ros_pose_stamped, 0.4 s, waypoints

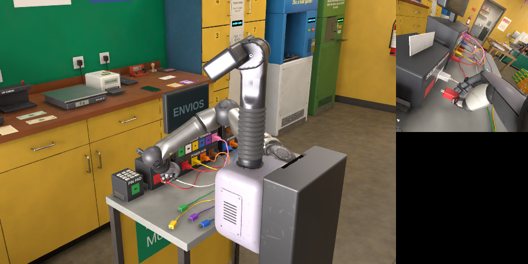R 528 -146 911, 38 -10 -92, -19 -98 3, 7, tips 11 28 104, 20 48 106, 5 47 105, -9 36 47. Base. Camera -466 741 1617, 64 -68 -36, -73 -68 -1
pose: {position: {x: 0.5283, y: -0.1465, z: 0.9105}, orientation: {x: 0.976, y: -0.091, z: 0.195, w: 0.035}}
gripper: {position: 0.0068}
thumb: {thumb_x: 0.0112, thumb_y: 0.0279, thumb_z: 0.1043}
index: {index_x: 0.0202, index_y: 0.0476, index_z: 0.1059}
middle: {middle_x: 0.0049, middle_y: 0.0470, middle_z: 0.1049}
ring: {ring_x: -0.0091, ring_y: 0.0357, ring_z: 0.0469}
base: {forward: 0.0000, left: 0.0000, turn_left: 0.000}

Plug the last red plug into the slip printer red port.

pose: {position: {x: 0.5461, y: -0.1473, z: 0.9030}, orientation: {x: 0.977, y: -0.095, z: 0.189, w: 0.037}}
gripper: {position: 0.0000}
thumb: {thumb_x: 0.0144, thumb_y: 0.0471, thumb_z: 0.0970}
index: {index_x: 0.0181, index_y: 0.0371, index_z: 0.1021}
middle: {middle_x: 0.0044, middle_y: 0.0401, middle_z: 0.1013}
ring: {ring_x: -0.0091, ring_y: 0.0357, ring_z: 0.0468}
base: {forward: -0.0001, left: 0.0000, turn_left: 0.000}
